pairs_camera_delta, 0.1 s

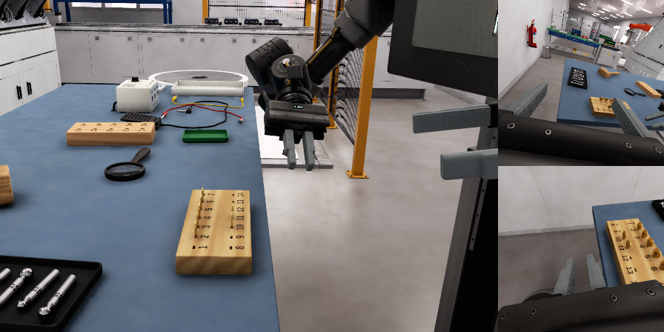R 88 -7 789, 2 79 -61, -99 -8 -14, 20. L 176 -23 430, -98 10 18, 13 -38 92, 110. Camera 361, 2 -94 -34

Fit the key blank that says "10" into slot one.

R: position x=-20 y=+7 z=-12 rotation rx=+1.6 ry=+1.2 rz=-0.8 | L: position x=+0 y=+0 z=+0
